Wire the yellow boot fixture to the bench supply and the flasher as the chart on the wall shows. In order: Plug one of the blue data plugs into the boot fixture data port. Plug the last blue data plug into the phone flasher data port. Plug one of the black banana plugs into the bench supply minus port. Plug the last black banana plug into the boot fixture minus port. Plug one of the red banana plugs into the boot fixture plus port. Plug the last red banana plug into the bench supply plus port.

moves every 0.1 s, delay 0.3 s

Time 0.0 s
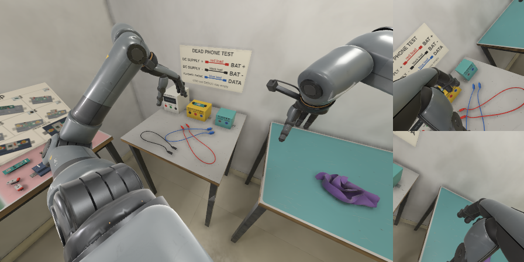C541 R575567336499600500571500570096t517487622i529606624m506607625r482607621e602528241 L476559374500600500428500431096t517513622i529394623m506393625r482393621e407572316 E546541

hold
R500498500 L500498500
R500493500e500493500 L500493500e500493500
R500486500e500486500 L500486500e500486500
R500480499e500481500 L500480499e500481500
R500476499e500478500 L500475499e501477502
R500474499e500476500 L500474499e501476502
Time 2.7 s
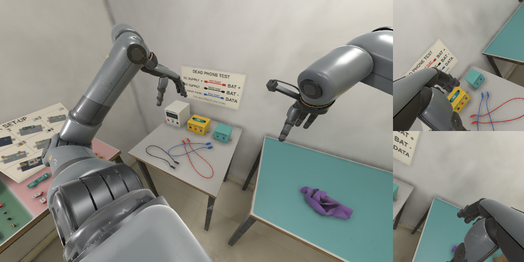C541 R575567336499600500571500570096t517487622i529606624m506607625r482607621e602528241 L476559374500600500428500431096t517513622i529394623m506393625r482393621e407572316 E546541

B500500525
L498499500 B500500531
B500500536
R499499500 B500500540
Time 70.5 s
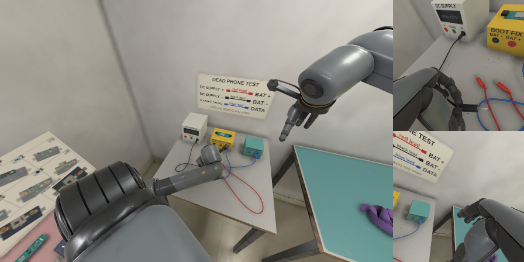C541 R575567336499600500571500570096t517487622i529606623m506607625r482607621e602528240 L518655358536593494566470431000t516464607i524449609m506455564r486457557e437616300 E546541

L501505522493473495500e529504505
L501506522493473495500
L501507522494474494500
L503507522496477494500
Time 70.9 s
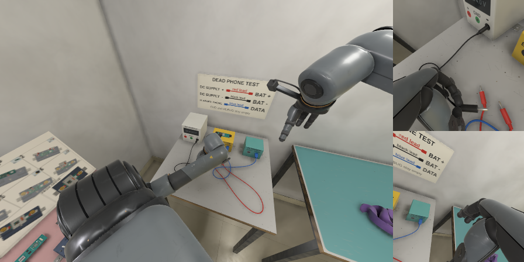C541 R575567336499600500571500570096t517487622i529606623m506607625r482607621e602528240 L519657368543590498585459468000t516464607i524449609m506455564r486457557e452620302 E546541

L505508524497481495500
L506510525498485496500
L506510522499489497500
L506508517500493497500
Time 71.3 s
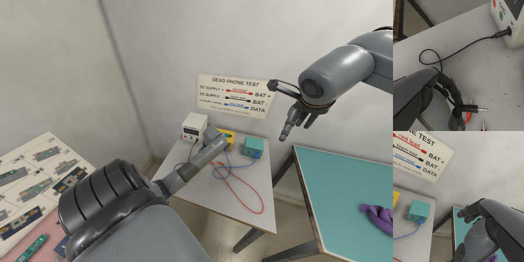C541 R575567336499600500571500570096t517487622i529606623m506607625r482607621e602528240 L521661380550586509586449508000t516464607i524449609m506455564r486457557e466620306 E546541

L503504509500496498500
Lt502494498i499506496
L500499500t502496499i500504497
Lt502497499i500504498m500500501r500500501
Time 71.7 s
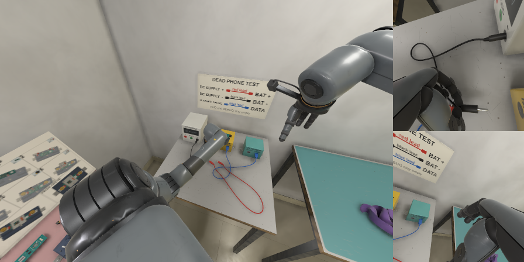C541 R575567336499600500571500570096t517487622i529606623m506607625r482607621e602528240 L523665388552584514582446519000t516464607i524449609m506455564r486457557e471618310 E546541

L500499500500500501500m500500502r500500502
L502499502498499502500
L503499504497498502500m500500502
L503499504497497502500
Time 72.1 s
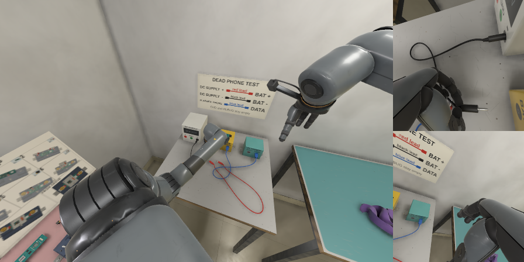C541 R575567336499600500571500570096t517487622i529606623m506607625r482607621e602528240 L523664388552584514582446519000t516464607i524449610m506455564r486457557e471618310 E546541

L503498502497498501500
hold
hold
hold
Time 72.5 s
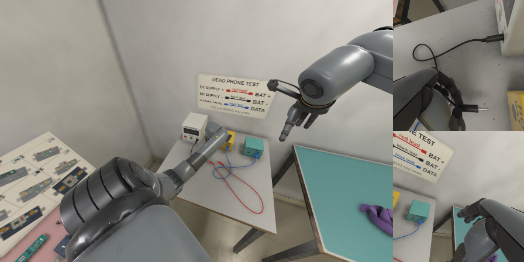C541 R575567336499600500571500570096t517487622i529606623m506607625r482607621e602528240 L524664389549586512583449524000t516465607i524449610m506455566r487457558e474616313 E546541

L500500500
L500500501
L502500506
L504500511500499501500
L505499513
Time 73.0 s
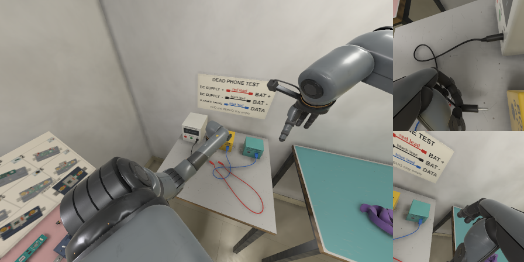C541 R575567336499600500571500570096t517487622i529606623m506607625r482607621e602528240 L524664390549586511583449525000t516465607i524449610m506455566r487457558e475616314 E546541

L504499512500500500500
L503499509
L502499506
L501500504
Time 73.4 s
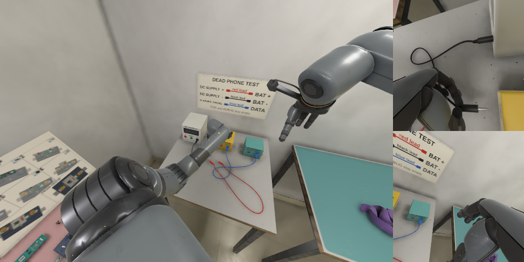C541 R575567336499600500571500570096t517487622i529606623m506607625r482607621e602528240 L526664395549587511583450525000t516465607i524449610m506455566r487457558e479612318 E546541

L501500503
L502500503
L502500503
L501499503500501500500
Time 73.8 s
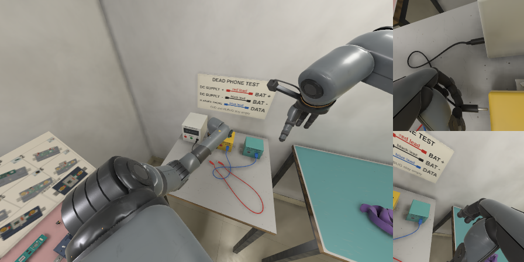C541 R575567336499600500571500570096t517487622i529606623m506607625r482607621e602528240 L527664397549586511583450525000t516465607i524449610m506455566r487457558e480611320 E546541

L499499503499502501500
L499499502499502501500
hold
hold
